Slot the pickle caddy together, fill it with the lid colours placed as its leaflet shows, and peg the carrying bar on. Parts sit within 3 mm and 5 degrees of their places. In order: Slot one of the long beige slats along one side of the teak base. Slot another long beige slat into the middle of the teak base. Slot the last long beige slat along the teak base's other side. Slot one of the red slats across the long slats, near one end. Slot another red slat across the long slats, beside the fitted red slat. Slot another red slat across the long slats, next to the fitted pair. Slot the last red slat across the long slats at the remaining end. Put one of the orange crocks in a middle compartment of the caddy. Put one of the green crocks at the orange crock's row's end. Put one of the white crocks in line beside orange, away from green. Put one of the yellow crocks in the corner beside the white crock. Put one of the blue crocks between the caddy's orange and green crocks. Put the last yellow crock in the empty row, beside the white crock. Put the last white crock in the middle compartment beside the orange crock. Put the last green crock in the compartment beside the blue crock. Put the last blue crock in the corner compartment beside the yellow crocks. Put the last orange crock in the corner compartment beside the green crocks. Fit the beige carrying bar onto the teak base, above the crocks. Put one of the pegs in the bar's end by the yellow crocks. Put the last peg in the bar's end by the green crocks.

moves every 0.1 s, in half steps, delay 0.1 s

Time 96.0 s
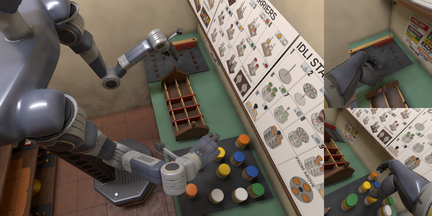C558 R532674313527593526568463564071t515504625i523590626m506590625r490540566l479539560e447680310 L510690453543590493517484403020t515471624i524436626m506436625r490460566l479461559e427680409

L492534600508498508500
L492534600508498508500
L492534600508498508500
L492534600508498508500
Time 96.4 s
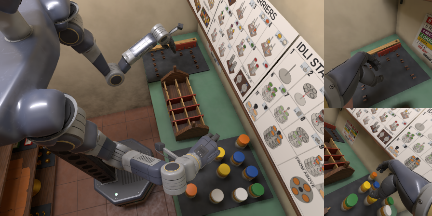C558 R532674313527593526568463564071t515504625i523590626m506590625r490540566l479539560e447680310 L508698476537593498519490402020t515471624i524436626m506436625r490460566l479461559e430679413

L494534598510498508500
L496536598510498508500
L508538592508498506500
L529540581506498504500
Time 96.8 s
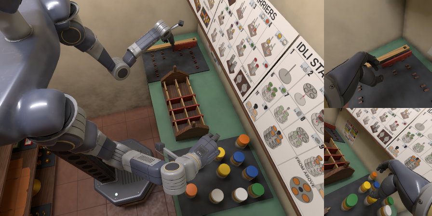C558 R532674313527593526568463564071t515504625i523590626m506590625r490540566l479539560e447680310 L508706498531595503520497402020t515471624i524436626m506436625r490460566l479461559e437676419

L544538562504500504500
L547530540
L537520519
L518508505
